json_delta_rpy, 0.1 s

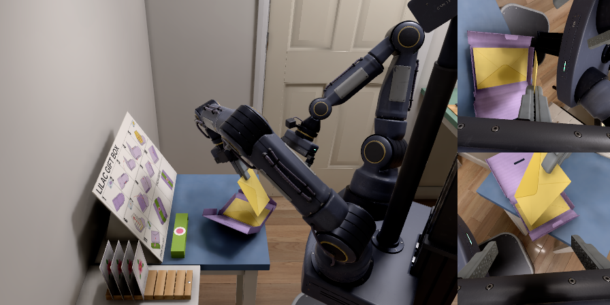R 323 -51 141, 22 52 -83, 92 -39 0, 110. L 411 55 150, -57 -2 -82, -82 -3 57, 0. Base. Camera -31 903 880, 42 -71 -56, -86 -52 1

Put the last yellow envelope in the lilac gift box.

{"left": {"position": {"x": -2.2, "y": -0.3, "z": -10.6}}}
